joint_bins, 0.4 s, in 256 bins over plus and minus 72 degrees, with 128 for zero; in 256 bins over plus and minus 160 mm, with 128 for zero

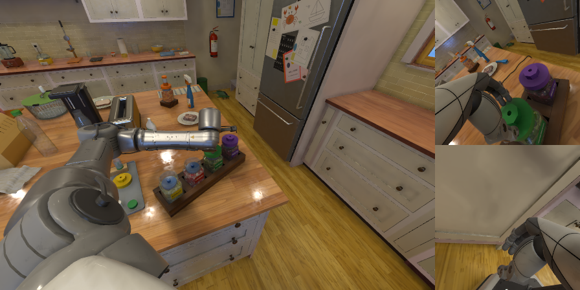R joints 0 17 -74 22 -129 43 3, -19 -318 472, 0 0 -100, -93 -37 0, 30, tips 15 28 134, 25 74 135, 6 74 135, -11 74 131. L joints 34 68 -45 121 34 -92 95, 600 412 1091, 0 0 -100, -75 -66 0, 50, tips 13 -18 134, 26 -84 135, 7 -84 135, -11 -44 71. Torso joints 893. Base. Head 35 40. Camera 123 50 1601, 63 44 -65, 57 -82 0

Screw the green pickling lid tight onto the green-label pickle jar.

128 128 128 128 128 128 128 73 128 128 128 128 128 128 128 128 128 128 128 128 127 129 128 128 128 129 128 93 129 124 128 128 133 128 128 134 128 128 128 128 128 128 128 128 128 128
